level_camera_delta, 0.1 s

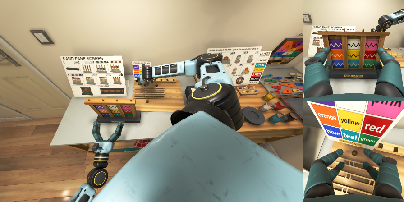R -53 569 583, -15 81 57, 97 0 25, 46, tips 18 -31 131, 19 31 131, -19 31 130, -19 -31 131. L -224 510 197, 1 -8 100, 100 0 -1, 110, tips 19 63 131, 19 -63 131, -19 -63 131, -19 63 131. Base. Head -49 55. Camera 659, 0 82 57, 100 0 0

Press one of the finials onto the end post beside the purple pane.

R503504503500500500501i500501500m500500500r500500500 L500500500500500500499i500500500m500500499r500500500 B500500500
